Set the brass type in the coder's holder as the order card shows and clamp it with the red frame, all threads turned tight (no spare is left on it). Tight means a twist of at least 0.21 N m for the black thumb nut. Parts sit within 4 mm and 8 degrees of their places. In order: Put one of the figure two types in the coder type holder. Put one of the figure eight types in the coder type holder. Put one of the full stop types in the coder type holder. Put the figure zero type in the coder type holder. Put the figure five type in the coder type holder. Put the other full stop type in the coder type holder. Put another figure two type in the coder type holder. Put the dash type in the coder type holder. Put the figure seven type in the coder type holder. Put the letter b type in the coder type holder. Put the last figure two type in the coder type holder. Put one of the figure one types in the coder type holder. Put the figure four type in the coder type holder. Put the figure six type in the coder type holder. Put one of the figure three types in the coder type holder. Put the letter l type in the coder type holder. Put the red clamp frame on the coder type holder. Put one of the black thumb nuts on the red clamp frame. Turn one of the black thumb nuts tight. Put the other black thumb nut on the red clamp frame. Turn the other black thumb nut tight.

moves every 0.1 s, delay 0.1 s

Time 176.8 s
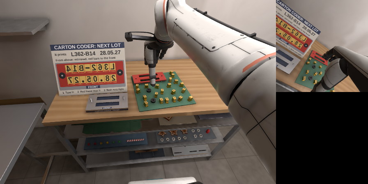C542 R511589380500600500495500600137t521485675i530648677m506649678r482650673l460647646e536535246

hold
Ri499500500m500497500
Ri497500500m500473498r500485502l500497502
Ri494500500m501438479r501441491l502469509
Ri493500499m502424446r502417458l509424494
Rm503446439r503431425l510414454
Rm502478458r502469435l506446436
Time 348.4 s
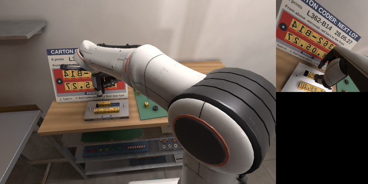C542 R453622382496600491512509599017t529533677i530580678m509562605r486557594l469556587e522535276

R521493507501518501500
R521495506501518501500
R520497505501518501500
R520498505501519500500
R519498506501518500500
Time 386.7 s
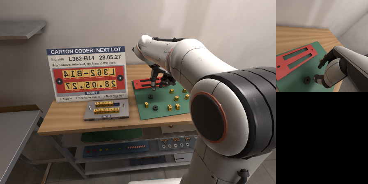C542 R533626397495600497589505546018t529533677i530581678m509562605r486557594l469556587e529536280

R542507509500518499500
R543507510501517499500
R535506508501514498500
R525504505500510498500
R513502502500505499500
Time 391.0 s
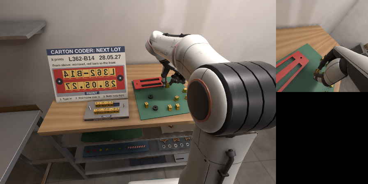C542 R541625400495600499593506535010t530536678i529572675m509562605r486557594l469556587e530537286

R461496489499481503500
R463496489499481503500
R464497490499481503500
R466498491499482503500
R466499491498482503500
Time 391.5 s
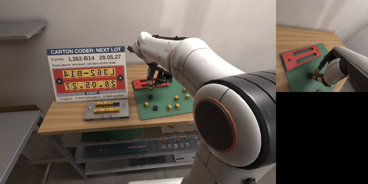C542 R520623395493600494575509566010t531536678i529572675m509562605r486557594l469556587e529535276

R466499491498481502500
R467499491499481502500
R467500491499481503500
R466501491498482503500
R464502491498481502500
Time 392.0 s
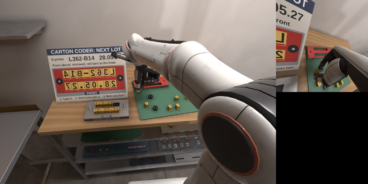C542 R499623389494599488544513589010t531536678i529572675m509562605r486557594l469556587e529534271

R463503491498481502500
R463503490498482502500
R461504490498482502500
R461505490498482502500
R461506490498483502500
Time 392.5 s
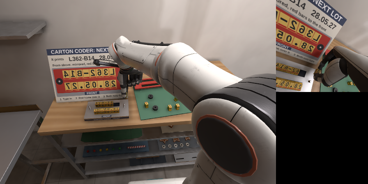C542 R478626384499598483509517598010t531536678i529572675m509562605r486557594l469556587e527534273

R467506491498486502500
R477504494499490501500
R488502497
R497500499500499502500
hold
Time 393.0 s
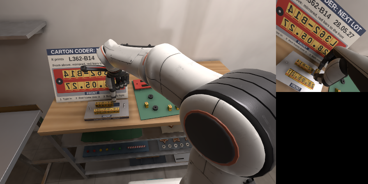C542 R467628381502598481494519598010t531536678i529572675m509562605r486557594l469556587e525535275

hold
hold
hold
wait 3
R500503500498495500500
R499508500496492499500
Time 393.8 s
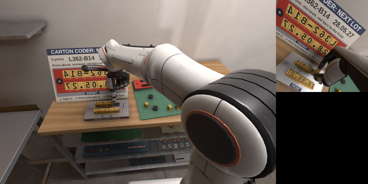C542 R467628381500598481494519598010t531536678i529572675m509562605r486557594l469556587e525535275

R499513500497494500500
R500514499
R502513499500500500500
R501509499
R501505500
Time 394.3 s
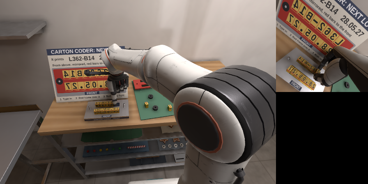C542 R467635381503597477486523596010t531536678i529572675m509562605r486557594l469556587e523536279

R501502500
R501500501
R500499501
R500500500502500501500
R500500498504500501500
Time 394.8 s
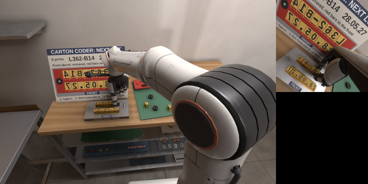C542 R467636382503597477486523596010t531536678i529572675m509562605r486557594l469556587e523536280

R500500497506500500500
R500500496507500500500
R500499496506500501500
R501499497505500501500
R501499498
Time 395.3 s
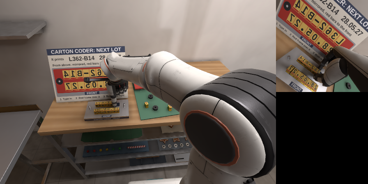C542 R466637381502599487486514598010t531536678i529572675m509562605r486557594l469556587e525535275

hold
hold
Rt502491500i500510503
Rt502486499
Rt503482499
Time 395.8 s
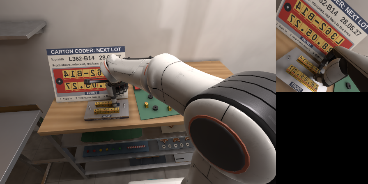C542 R466637381502599489486511598015t532533678i529575676m509562605r486557594l469556587e526535273

Rt499496499i500505501
Rt497504500i501500500
Rt495513501i500498500
Rt495515501
Rt498510501
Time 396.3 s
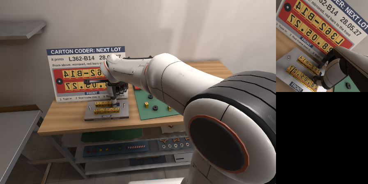C542 R466637381502599489486511598021t530529677i529581678m509562605r486557594l469556587e526535274

Rt501501500
Rt504496498
Rt506492497i501500500
Rt507491496
R501497499t500497500
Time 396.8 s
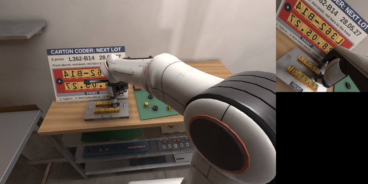C542 R466637381502599489486511598017t531533677i529580678m509562605r486557594l469556587e526535273

R501488499t496503501i500501500
R503479500500501500500t495505502
R517476503500507500500
R533479506501513500500
R541485508501516500500
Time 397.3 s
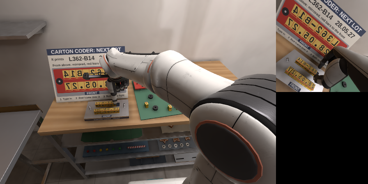C542 R469630381501599489490511599018t530532677i530581678m509562605r486557594l469556587e528534271

R543492508500518500500
R545497509501519499500
R543498508501518498500
R541498508501519498500
R540498508501519499500
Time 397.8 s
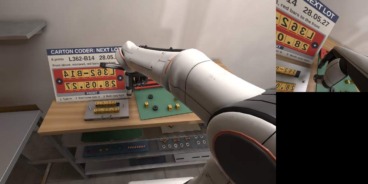C542 R494625386497600491527509596018t529533677i530581678m509562605r486557594l469556587e531534267

R539499507500518499500
R538499507500519498500
R537499508501519498500
R536500507501519498500
R535501506500519498500
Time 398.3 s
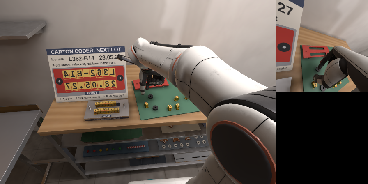C542 R512625390494600494556508583018t529533677i530581678m509562605r486557594l469556587e531534268

R535500507500519498500
R536501507501519498500
R536502507501519498500
R537502507500519498500
R538503507500519498500
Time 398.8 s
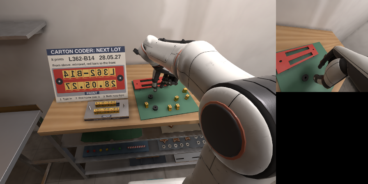C542 R533625394494600497583507555018t529533677i530581678m509562605r486557594l469556587e530535276

R539503507500518498500
R540503508500518498500
R541504508500519498500
R542506508500519498500
R543506508500518498500
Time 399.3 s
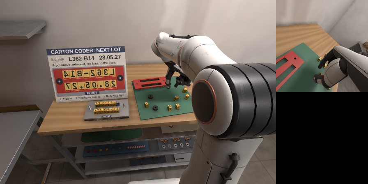C543 R555627399495600499597505522018t529533677i530581678m509562605r486557594l469556587e532538288

R542506508500517498500
R534505507500514498500
R525504505500510499500
R512501502501505499500
R504500499
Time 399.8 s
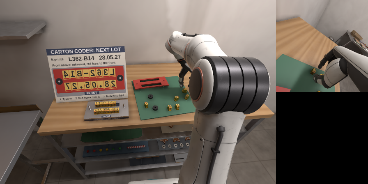C543 R572630402496600500600504497018t529533677i530581678m509562605r486557594l469556587e535541298

R500499498500500499500
hold
hold
hold
hold
R499499499
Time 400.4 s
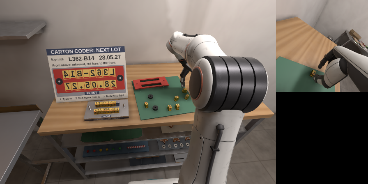C543 R573630402496600500600503496018t529533677i530581678m509562605r486557594l469556587e535541298

hold
R499499499
hold
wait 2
R501503501
R501509504501500500500
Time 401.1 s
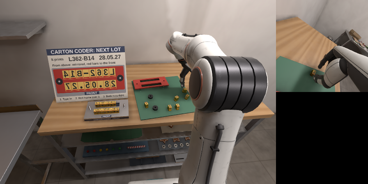C543 R573630402497600500600503496018t529533677i530581678m509562605r486557594l469556587e535541298

R501513503
R500515501
R501514499
R502511499
R502506498
